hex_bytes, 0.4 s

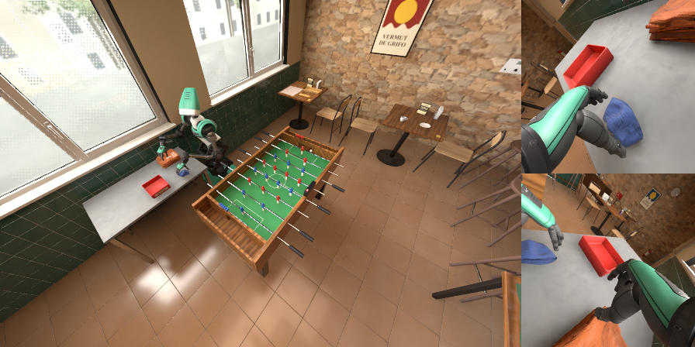R -1155 1281 1443, -3 98 -21, -14 -21 -97, 41, tips 15 8 124, 15 85 126, 6 44 74, -10 40 66, -21 39 59. L -951 1381 1325, -2 100 -1, 88 2 47, 96, tips 15 12 123, 21 -106 124, 4 -106 126, -13 -107 121, -28 -105 102. Base. Camera 1436, -4 74 67, 100 6 0

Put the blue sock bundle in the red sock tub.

80080080080080080091B8008008008008008008008008008008008008008008007F57F57C6803802785000800800800800800800800800800800800800800800800800800800
